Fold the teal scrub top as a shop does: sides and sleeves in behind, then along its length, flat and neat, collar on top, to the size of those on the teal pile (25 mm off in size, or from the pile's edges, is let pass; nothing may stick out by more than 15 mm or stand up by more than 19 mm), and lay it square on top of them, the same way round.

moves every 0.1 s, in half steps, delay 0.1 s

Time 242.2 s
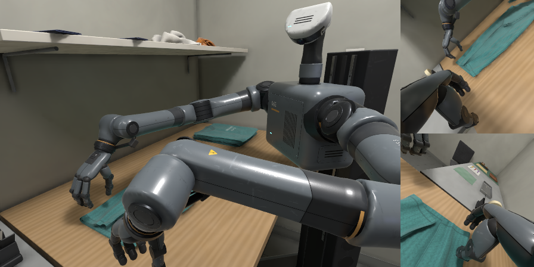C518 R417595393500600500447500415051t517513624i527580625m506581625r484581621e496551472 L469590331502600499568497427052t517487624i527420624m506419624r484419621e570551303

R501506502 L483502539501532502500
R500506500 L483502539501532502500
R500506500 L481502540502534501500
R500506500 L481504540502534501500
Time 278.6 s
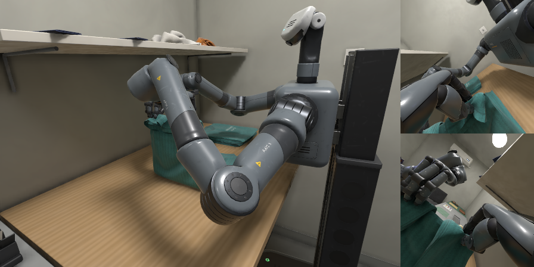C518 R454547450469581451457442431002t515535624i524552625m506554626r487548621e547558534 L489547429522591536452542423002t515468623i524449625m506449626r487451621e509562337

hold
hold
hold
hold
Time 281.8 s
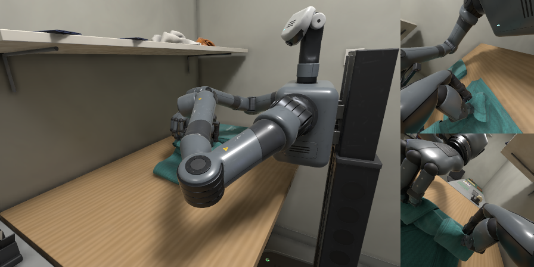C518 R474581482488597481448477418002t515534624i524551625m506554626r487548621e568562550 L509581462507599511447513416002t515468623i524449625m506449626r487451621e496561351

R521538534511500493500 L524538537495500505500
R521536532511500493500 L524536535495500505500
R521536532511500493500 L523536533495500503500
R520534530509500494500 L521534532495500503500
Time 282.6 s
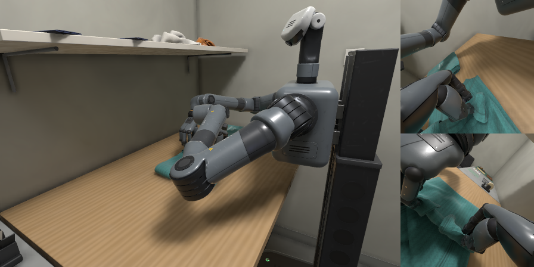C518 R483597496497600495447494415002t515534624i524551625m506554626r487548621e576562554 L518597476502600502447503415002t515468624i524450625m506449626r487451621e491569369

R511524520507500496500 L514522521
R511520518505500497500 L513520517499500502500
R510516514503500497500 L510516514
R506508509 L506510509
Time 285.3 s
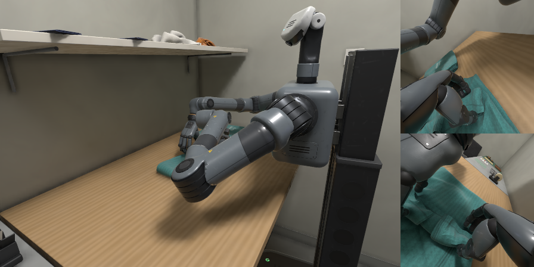C518 R484602499504600506447507416042t517517624i526576625m506576625r485576621e574561554 L520602478502600503447503415043t517483623i526424624m506424625r485424621e491572371

R493496489506500498500 L494496493
R495496489505500497500 L494494491
R495494487505500497500 L494494491
R493492487505500497500 L494492493498500501500
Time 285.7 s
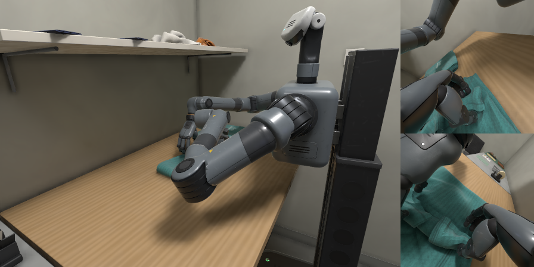C518 R483601497507599510447512416042t517518624i526576625m506576625r485576621e571560552 L519601477502600503447503415042t517483623i526424624m506424625r485424621e492571370

R495494487505500497500 L494492493497500503500
R495494487505500497500 L494492493497500503500
R495496489 L495492495
R496496493502500499500 L497496497498500501500
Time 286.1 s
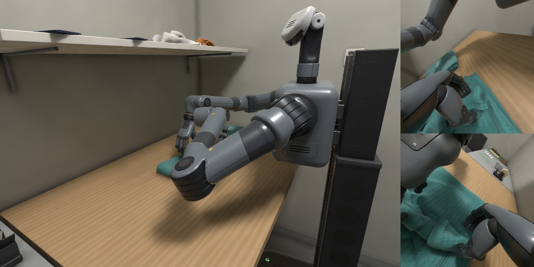C518 R482600494509599514448517417042t517518624i526576625m506576625r485576621e566559550 L517599475500600501447501415042t517483623i526424624m506424625r485424621e491570369

R499498498
hold
hold
hold
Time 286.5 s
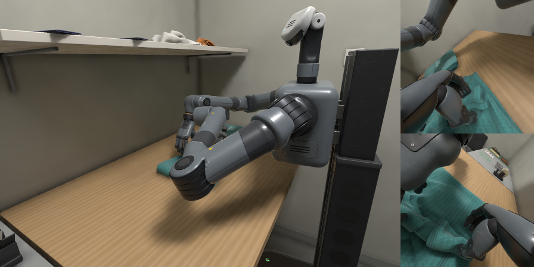C518 R482600494509598515447517417042t517518624i526576625m506576625r485576621e565559550 L517599475500600500447500415042t517483623i526424624m506424625r485424621e491569369

L496494491496500501500
R500502500 L489490482495500503500
R500504500 L488490476493500506500
L488492476493500504500
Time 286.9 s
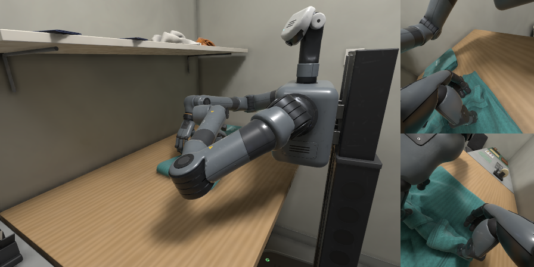C518 R482600494509599515447517417042t517518624i526576625m506576625r485576621e566559550 L515598472498600497447497415042t517483623i526424624m506424625r485424621e490568368

R500502500 L488492476493500504500
R500504500 L488496476493500504500
L488498476493500504500
R500504500 L487502474493500504500
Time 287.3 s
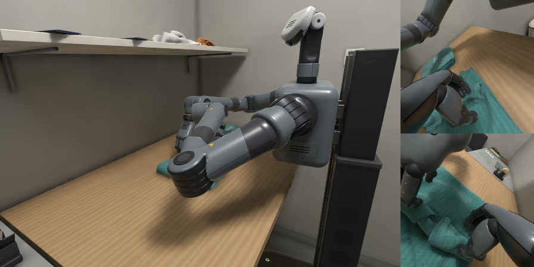C518 R481601494509599515447517417042t517518624i526576625m506576625r485576621e566559550 L513597467495600492447491416042t517483623i526424624m506424625r485424621e490564365

R500504500 L487506472491500506500
R502504499 L489512472493500504500
R502504499 L490514476495500503500
R500504500 L493516481495500503500
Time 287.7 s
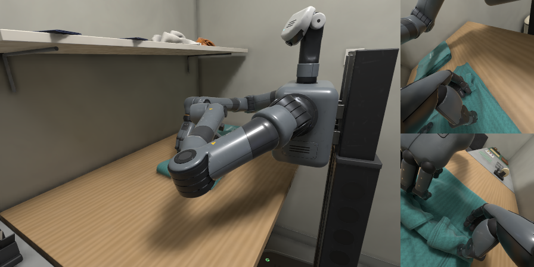C518 R482602494509599515447517417042t517518624i526576625m506576625r485576621e566560550 L510599461492599487448485416042t517483623i526424624m506424625r485424621e491562361

R500508500e501494502 L497518490
R502510501e501496502 L500520500
R503508505 L503520505
R504508507 L503516505
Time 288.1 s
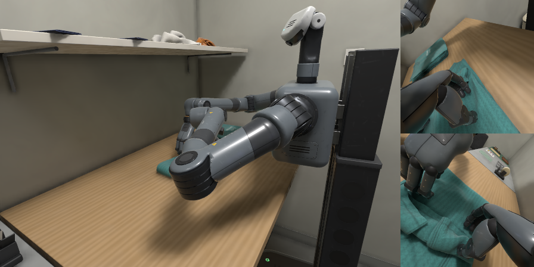C518 R482603494509598515448517417042t517518624i526576625m506576625r485576621e566559550 L509603459491598485448482416042t517483623i526424624m506424625r485424621e492562359

R504504509 L504510507
R506502509 L506504509
R509502512 L507500513
R510502516 L510500514
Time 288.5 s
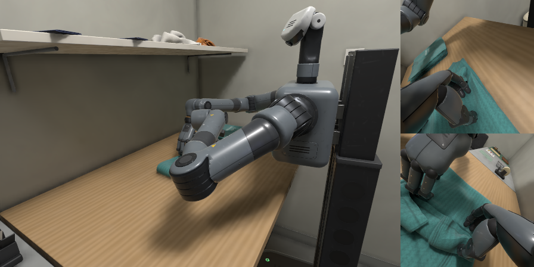C518 R483604496509599515448517417042t517518624i526576625m506576625r485576621e568560551 L510604461491598485448482416042t517483623i526424624m506424625r485424621e492564361

R511500520 L511500518
R512500522 L512500522
R514500523 L514500523
R516500523 L516500523
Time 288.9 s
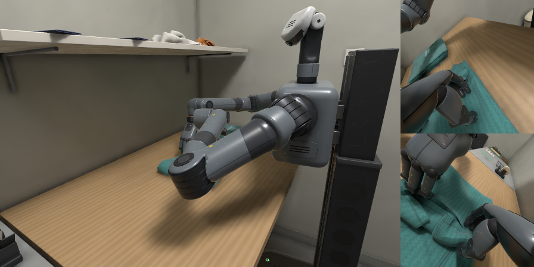C518 R485604500509599515447517417042t517518624i526576625m506576625r485576621e571559553 L513604465491598485448482416042t517483623i526425624m506424625r485424621e491566365

R517500525 L517500525
R515500527i500499500 L517500527
R516500529 L518500528
R518502528 L518500528
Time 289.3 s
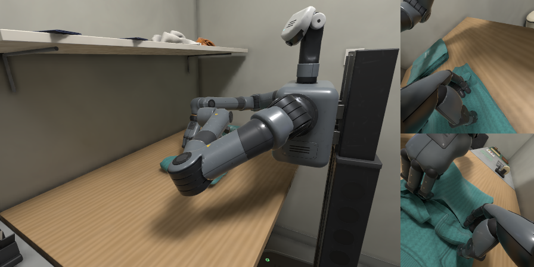C518 R489604506509599515447517417042t517518624i526576625m506576625r485576621e576559555 L516604471491598485448482416042t517483623i526425624m506424625r485424621e489568372

R518500528 L518500528
R517500527 L518500528
R517500527i500499500 L517500527
R515500525 L517500525
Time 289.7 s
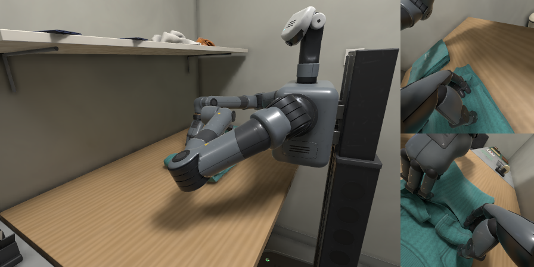C518 R493604512509599514447517417042t517518624i526576625m506576625r485576621e581558557 L520604477491598485448482416042t517483623i526425624m506424625r485424621e488569379

R510500516 L510500516
R503500505
hold
hold
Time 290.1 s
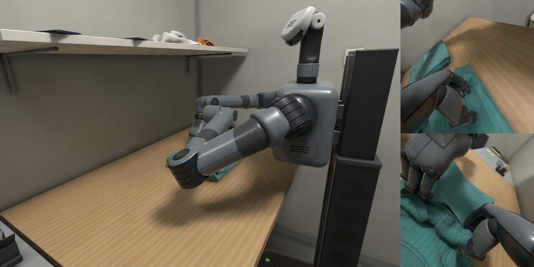C518 R494604514509599514447517417042t517518624i526576625m506576625r485576621e584557558 L522605480491598485448482416042t517483623i526425624m506424625r485424621e488570383

hold
hold
R499494498t500504500i500496500m500496500r500496500 L499498498501500498500t500496500i500503500m500504500r500504500
R498488494502500499500t500510500i499490500m500490500r501491500 L497496497505500497500t500491500i499508500m500510500r501510500
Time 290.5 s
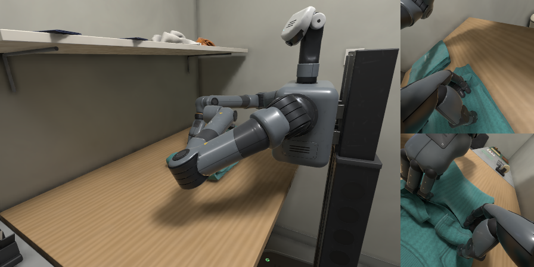C518 R494604514509599515447517417042t517518624i526576625m506576625r485576621e584557558 L522604480491599485448483416042t517483623i526425624m506424625r485424621e488570383

R497482490t500508499i500496500m500498500r501494500 L495494497507500496500t500497500i500501501m500501500r501506500
R497482488t502523494i499487497m500494498r501494500 L495494497509500496500t501484497i499508499m500504499r500505500
R495482487t504536485i498480493m500489496r501494500 L498496499509500494500t500498500i500503500m500504500r500503500
R496486485501498498500t504535484i498479492m500487496 L498498499511500493500t500498501i500505500m500505500r500504500
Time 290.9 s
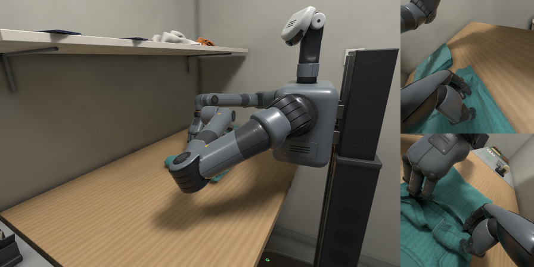C518 R494601512509598515447518417015t518535621i525564623m506569624r486568621e583556558 L521603479494599491447489416025t517472622i525432624m506430624r486432621e489571379

R495492483t503522489i499486495m500490497r500496500 L498498499511500493500t499501501i500503500m500504500
R494496483502500499500t499479508i501507503m500504503r500501500 L498500499509500496500t501487496i499508498m500503498r500504500
Lt500498500i500501500m500502500r500501500
Lt501490497i500505499m500503499r500499500
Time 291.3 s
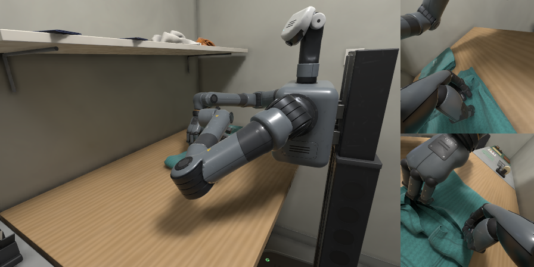C518 R492599509510598517448520417000t518544619i525560623m506561623r486564621e579556557 L521603479498600498447497415013t517466622i525438623m506435624r486436621e490572375

Ri500503501 Lt499507502i500497501m500499501
R500502500 L500502500t500505502m500499501r500499500
R499506498 L499506498t499506502m500499501
R499506498 L499506498
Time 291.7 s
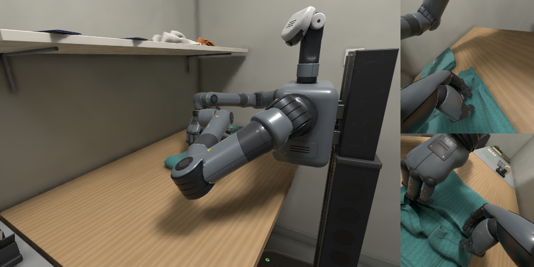C518 R493599509510598517448520417019t517529623i525564624m506565624r486565621e579556557 L521604479498600498447497415018t517470624i525436624m506435625r486435621e491573375

R500504500 L499504498
hold
hold
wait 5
R497500490 L500500500502500499500
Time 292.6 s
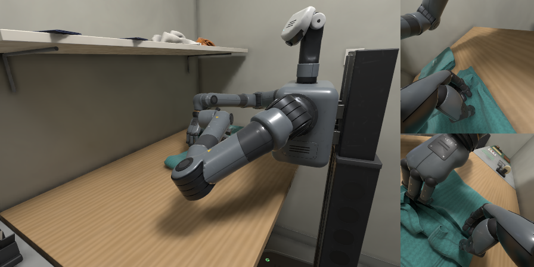C518 R492600509510598517448520417019t517529623i525565624m506565624r486565621e579556557 L521604479498600498447497415019t516470624i525436624m506435625r486435621e491573374

R494500483 L500500500505500497500
R493500479 L498502501507500496500
R491500480 L498502501507500494500
R491500480 L498502501509500494500
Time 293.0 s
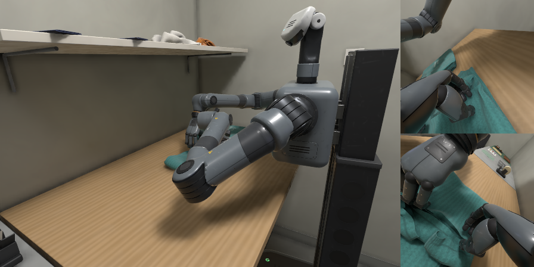C518 R491600506510598517448520417019t517529623i525565624m506565624r486565621e577557556 L520605479501600502447502415019t516470624i525436624m506435625r486435621e492574373

R493502479 L499502502509500496500
R493502481 L500502500509500496500
R494504483 L500502500509500494500
R495510487 L500502500509500494500
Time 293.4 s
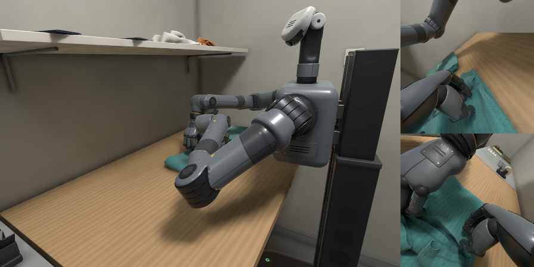C518 R489601501510598517448520417019t517529623i525565624m506565624r486565621e574558555 L520605480505600508447510416019t516471624i525436624m506435625r486435621e494575370

R497516488 L499502502507500496500
R497520490 L499502502507500496500
R498518494 L498500501505500497500
hold
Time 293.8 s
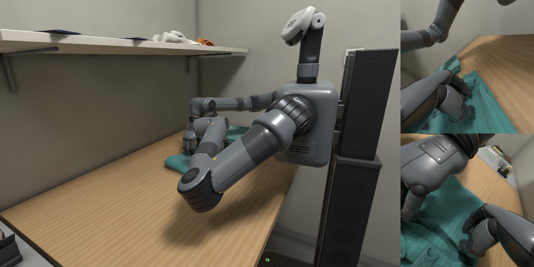C518 R488604499510598517448520417019t517529623i525565624m506565624r486565621e573559553 L520605480508599514447516416019t516471624i525436624m506435625r486435621e495576367

hold
hold
R500504500502500499500 L500504500503500497500
R499508498505500497500 L500508500505500497500
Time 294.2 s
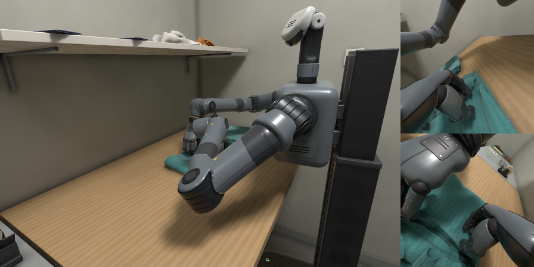C518 R488605499510598517448520417019t517529623i525564624m506565624r486565621e573560553 L520605480509599515447517417019t516471624i525436624m506435625r486435621e496576366

L499506498
L499502498502500499500
Lt500501500
hold
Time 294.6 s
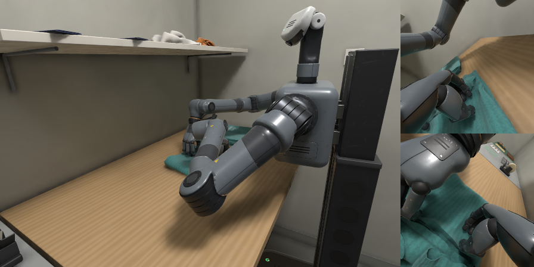C518 R488606499512597519448522417019t517529623i525564624m506565624r486565621e571560553 L520606480510598517448520417019t516470624i525436624m506435625r486435621e497577365

R500502500 L500502500502500499500
R499504498505500497500 L499504498509500494500t501501500
R499506498511500493500 L497506497514500490500
L497506497511500493500
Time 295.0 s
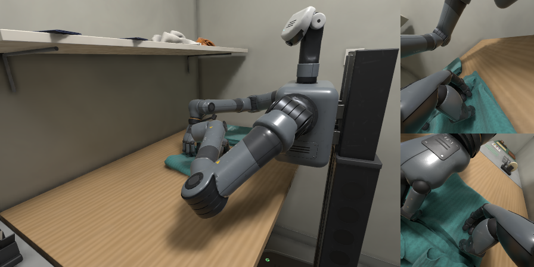C518 R488606499513597521449525418019t517529623i525564624m506565624r486565621e571560552 L520606480513597521448525418019t517471624i525436624m506436625r486435621e498578364

R500502500
hold
hold
R499504498509500496500 L499504498509500494500
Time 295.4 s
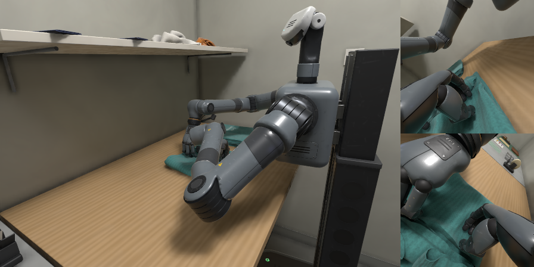C518 R488607499515596523449528418019t517529623i525564624m506565624r486565621e569559552 L520607480515596524449528419019t517471623i525436624m506436625r486435621e500579361

R497506497516500492500 L499506496516500490500
R497504497513500493500 L499506498513498493500
Ri500501501 L500506500t500502501
Ri500502501m500501501
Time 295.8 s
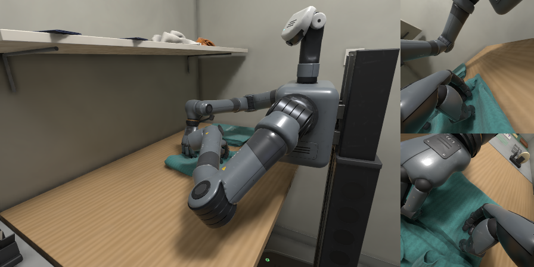C518 R488607498519593531450536421018t517529623i525563624m506564624r486565621e565558550 L520607479519593532451537421018t517470623i525436624m506436625r486435621e502580358

hold
hold
R499506498507500494500
R498508499516500490500i500502500 Lt500503501
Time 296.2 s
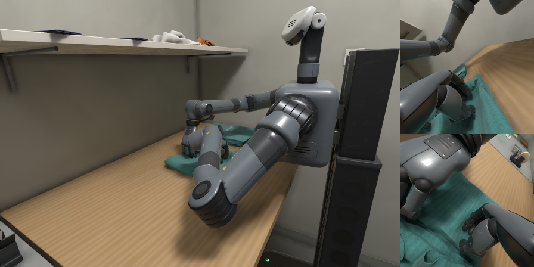C518 R488607498519593531450537421019t517529623i525564625m506564625r486565621e565558550 L520607479519593532451537421018t517470623i525436624m506436625r486435621e502580358

R498508499514500490500
Ri500503501 Lt500504501
Ri500504501m500502501
R503506505500500500500m500503501
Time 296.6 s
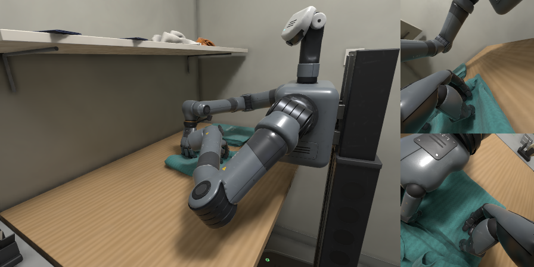C518 R488607498523590538452544424018t517529623i525563624m506563624r486565621e561557547 L520607479519593532451537421018t517470624i525436624m506436625r486435621e502580358

Ri500505501
R501508504 Lt500504500
Ri500505501m500503500 Lt500505500
R503506505495500503500t500494500i501512501m500510500r499506500 L503506503494502502500t500511500i501494500m500494500r499494500
R504504509484500508500t500488500i502519500m500517500r499511500 L504506509486502508500t500518500i501489500m500489500r499489500
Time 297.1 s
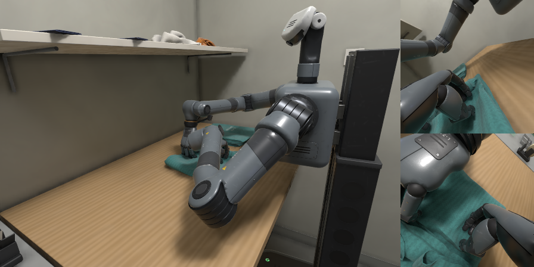C518 R488607498523590538452544424019t517529623i525564624m506564624r486565621e561557548 L520607479519593532451537421019t517470623i525436624m506436625r486435621e502580358

R507504513476500512500t500484500i503527499m500525500r499515500 L507506511482500511500t500526500i501484501m500484500r499488500
R507506513476500512500t500483500i503531498m500528499r498517500 L506508509482500509500t501533499i502483501m500483500r499487500
R506510509480500511500i503528497m500524498 L504508507484500508500t501531498i501488500r499487500
R503512505484500508500i502521497m500518498 L501510504487500507500t501527497r499491500
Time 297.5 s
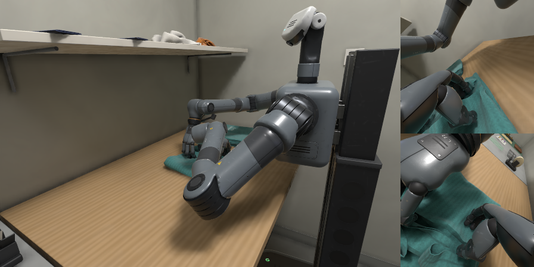C518 R489606500515596524449528419054t517513624i527583624m506584623r484581621e569559552 L521607481513597522448525418049t516485623i527420625m506420625r485422621e498579364

R502512506489500505500i501513498m500510500 L499512504491500504500t501520497
R502510506494500502500i501507500m500504501 L499512504492500502500t500494501i500504500m500504499r500504500
R503508505496500501500t500504500i500497502m500502502r500499500 L501510504496500501500t501471502i499512500m500508499r501506500
R503508505496500501500t500514500i499485503m500494503 L503508503498500501500t502455497i498520498m500512498
